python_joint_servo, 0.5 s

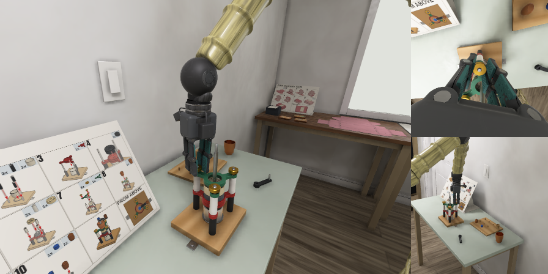R joints 122 20 22 95 -48 -40 93, 790 -213 168, 0 1 -100, -84 -54 -1, 23. Torso joints 752. Base. Camera 769 244 423, 0 -94 -35, -100 -1 3
arm.servo_j([2.127, 0.344, 0.378, 1.662, -0.836, -0.692, 1.625])
arm.gripper.move(0.023)
torso.move(0.752)
base.move(0.000, 0.000, 0.000)

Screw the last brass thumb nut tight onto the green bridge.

arm.servo_j([2.081, 0.433, 0.499, 1.658, -0.994, -0.784, 1.049])
arm.gripper.move(0.035)
